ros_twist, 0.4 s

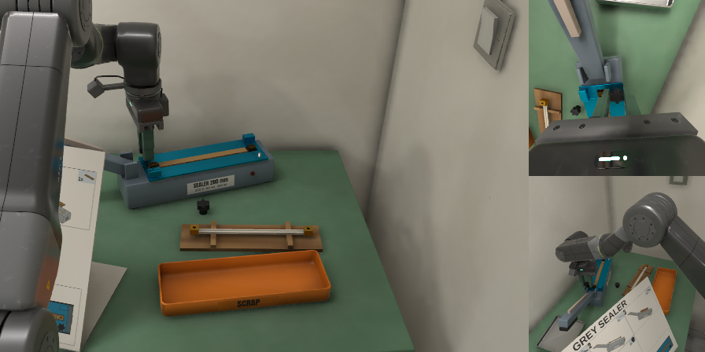R 705 216 86, 0 0 -100, 71 71 0, 24. Base. Camera -238 -389 780, 78 29 -56, 38 -92 5

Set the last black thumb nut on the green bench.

twist: {linear: {x: 0.000, y: 0.000, z: 0.001}, angular: {x: 0.00, y: 0.00, z: 2.07}}
gripper: {position: 0.000}
cmd_vel: {linear: {x: 0.000, y: 0.000}, angular: {z: 0.000}}
